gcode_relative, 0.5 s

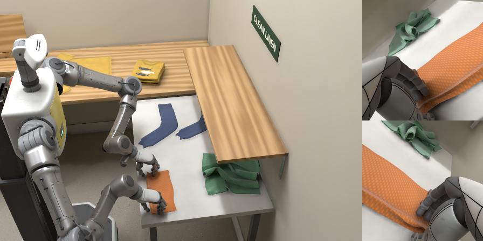R 482 -247 776, 3 0 -100, 100 1 3, 30, tips 15 28 134, 25 73 135, 7 74 135, -11 74 131. L 477 -38 776, 3 0 -100, -100 -1 -3, 31, tips 15 -27 134, 25 -74 135, 7 -74 135, -11 -74 132. Base. Camera 443 -1324 2194, 12 76 -64, 99 -15 0

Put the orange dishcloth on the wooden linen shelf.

T1 G91 G1 X4.7 Y0.2 Z-0.4 A0.0 B0.0 C0.0 S18.8
T1 M100 (thumb) 1.1 6.1 0.0
T1 M100 (index) -0.1 -7.7 0.4
T1 M100 (middle) 0.0 -5.4 0.1
T1 M100 (ring) 0.0 -8.0 -0.8
T2 G91 G1 X5.0 Y-0.4 Z0.2 A0.0 B0.0 C0.0 S17.2
T2 M100 (thumb) 0.8 -7.1 0.8
T2 M100 (index) 0.0 9.2 0.4
T2 M100 (middle) -0.1 8.7 0.5
T2 M100 (ring) 0.0 9.2 0.1
